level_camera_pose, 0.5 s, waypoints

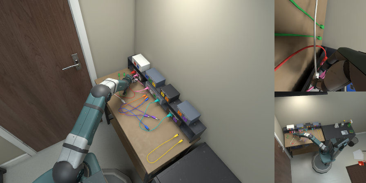R 8 915 908, 72 56 41, -50 0 86, 2, tips 15 35 124, 16 61 125, 7 44 63. Base. Camera 977, 2 76 65, 100 -3 0
R502729477572556541450500586002t500500500i500500500m500500500 B500500500

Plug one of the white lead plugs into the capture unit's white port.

R503729477571557541450500587000t503523491i505476490m500501499
